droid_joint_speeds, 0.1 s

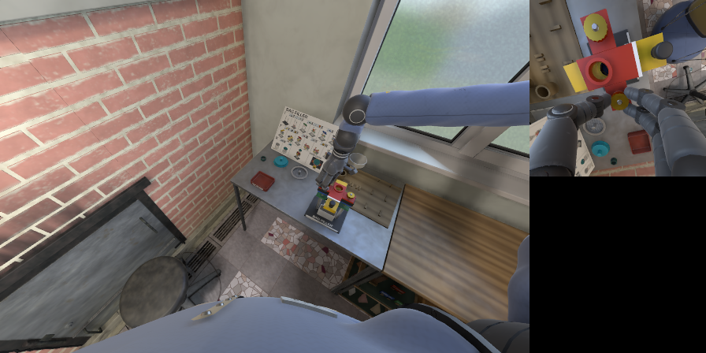R joints 98 48 -113 118 -73 -4 29, 650 -270 1013, 1 0 -100, -63 78 -1, 18, tips 0 -21 176, 15 19 178, -15 20 178. Torso joints 859. Base. Head 2 50. Camera 133 -5 1670, 64 3 -77, 4 -100 0

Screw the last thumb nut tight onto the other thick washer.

[-0.13, 0.04, 0.17, -0.01, -0.12, -0.04, 1.81, 0.98, 0.000, 0.000, 0.000, 0.000, 0.000, 0.000, 0.000, 0.000, 0.000, 0.002, 0.000, 0.000, 0.00, 0.00, 0.00]
